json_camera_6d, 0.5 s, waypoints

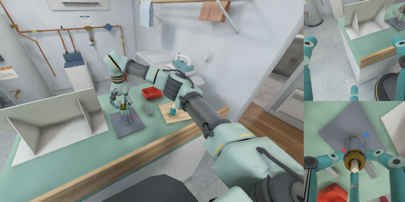R -155 22 646, 0 78 63, -79 -38 48, 47, tips 0 -32 146, 28 15 146, -27 16 146. L -533 253 43, -11 -14 98, 85 -53 2, 142, tips 0 82 147, 71 -41 147, -71 -41 147. Base. Head -25 39. Camera 556, 0 -78 -63
{"right": {"position": [-0.155, 0.022, 0.646], "rotation": [-0.611, 0.495, -0.618, -0.791, -0.383, 0.476], "gripper": 0.047, "thumb": [0.000, -0.032, 0.146], "index": [0.028, 0.015, 0.146], "middle": [-0.027, 0.016, 0.146]}, "left": {"position": [-0.533, 0.253, 0.043], "rotation": [-0.514, -0.839, -0.179, 0.850, -0.526, 0.022], "gripper": 0.142, "thumb": [0.000, 0.082, 0.147], "index": [0.071, -0.041, 0.147], "middle": [-0.071, -0.041, 0.147]}, "base": [0.000, 0.000, 0.000], "head": [-0.430, 0.673]}

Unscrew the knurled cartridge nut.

{"right": {"position": [-0.155, 0.023, 0.646], "rotation": [-0.613, 0.494, -0.617, -0.790, -0.384, 0.478], "gripper": 0.020, "thumb": [0.000, -0.020, 0.146], "index": [0.017, 0.010, 0.146], "middle": [-0.018, 0.009, 0.146]}, "left": {"position": [-0.533, 0.253, 0.042], "rotation": [-0.513, -0.839, -0.180, 0.851, -0.525, 0.022], "gripper": 0.142, "thumb": [0.000, 0.082, 0.147], "index": [0.071, -0.041, 0.147], "middle": [-0.071, -0.041, 0.147]}, "base": [0.000, 0.000, 0.000], "head": [-0.430, 0.673]}
